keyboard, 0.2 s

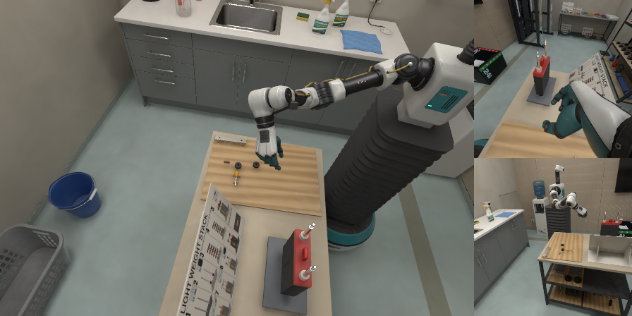R 201 699 514, 50 86 -7, -25 7 -97, 23, tips 15 20 124, 15 73 125, 6 44 75, -10 40 66, -22 39 59. Base. Camera 1048, 6 80 60, 100 -7 0

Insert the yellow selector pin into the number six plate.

> a16 f28 w4 i3 e7 j1
